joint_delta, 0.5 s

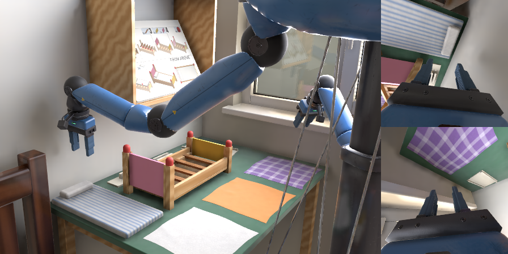R joints 8 -3 135 0 -96 -1, 483 -274 952, 57 -8 -82, 13 99 0, 38. L joints 42 44 65 9 -104 -93, 557 594 926, 15 -6 -99, 80 59 9, 56. Torso joints 653. Base. Camera -739 779 1399, 87 -39 -29, -41 -91 2

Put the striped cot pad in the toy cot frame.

L497570359498538436500 B500500500
